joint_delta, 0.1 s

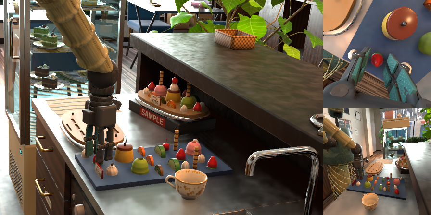R joints 139 38 18 123 -70 -43 22, 607 -290 48, 0 0 -100, 50 -87 0, 40. Torso joints 582. Base. Camera 466 -1687 657, 21 93 -31, 98 -19 8

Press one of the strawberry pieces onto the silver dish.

R491495496500491512507500
